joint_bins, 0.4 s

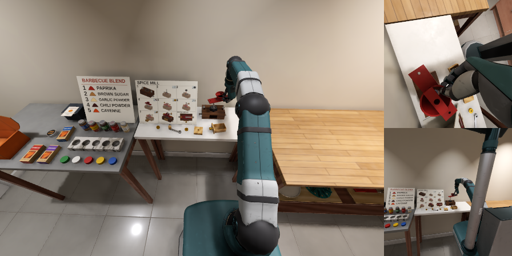R joints 3 52 46 79 149, 754 -37 208, 57 28 -78, -68 -38 -63, 0, tips 16 40 124, 21 52 125, 4 53 124. Torso joints 658. Base. Head 0 49. Camera 18 173 747, 66 0 -75, 0 -100 0

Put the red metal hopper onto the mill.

117 140 109 134 173 0 128 128 128 128 128 128 128 127 128 128 128 128 128 128 128
